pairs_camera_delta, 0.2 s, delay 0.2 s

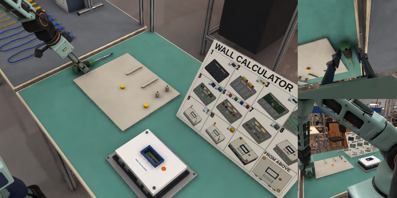R -289 -144 1185, 33 42 85, -65 -55 52, 51. Base. Camera 790, 0 -68 -73

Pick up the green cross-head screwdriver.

position x=+0 y=+0 z=-1 rotation rx=-0.2 ry=+0.0 rz=+0.0 grip=-40 | base forward=+0 left=+0 turn_left=+0.0
